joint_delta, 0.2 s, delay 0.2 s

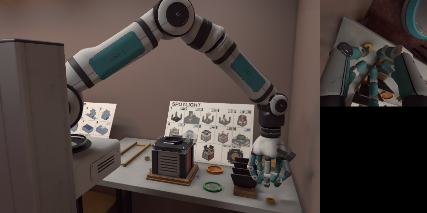R joints 53 48 84 0 48 -120, 429 -492 884, 0 0 -100, 40 92 0, 35, tips 0 -29 146, 22 -8 146, 14 19 146, -14 19 146, -23 -7 146. Torso joints 703. Base. Camera -399 -443 1262, 92 36 -17, 36 -93 -1

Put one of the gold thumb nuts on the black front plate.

R503556457499483498481t500507498i495502497m497496497r503495496l506502497 B500500500
